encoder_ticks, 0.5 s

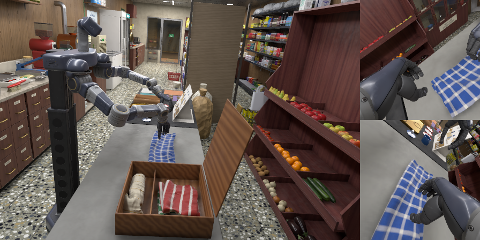R joints 26 67 -88 70 94 -56 -48, 519 -9 97, 0 0 -100, 12 99 0, 62, tips 15 8 124, 21 85 126, 4 86 126, -12 86 122, -27 88 110. L joints 70 81 -100 99 73 -34 23, 539 244 186, 11 -22 -97, -96 23 -16, 30, tips 15 -25 124, 21 -69 125, 4 -69 125, -12 -70 122, -27 -72 109. Torso joints 629. Base. Camera 590 -1517 745, 3 94 -33, 100 0 8
2342,2810,1041,2844,3119,1410,1503,62,15,8,124,21,85,126,4,86,126,-12,86,122,-27,88,110,2849,2972,909,3175,2881,1660,2313,30,15,-25,124,21,-69,125,4,-69,125,-12,-70,122,-27,-72,109,629,0,0,2048

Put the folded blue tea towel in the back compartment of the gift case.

2308,2804,1053,2817,3137,1388,1448,62,15,8,124,21,85,126,4,86,126,-12,86,122,-27,87,110,2866,2974,916,3178,2928,1663,2266,30,15,-24,124,21,-69,125,4,-70,125,-12,-70,122,-27,-72,109,629,0,0,2048
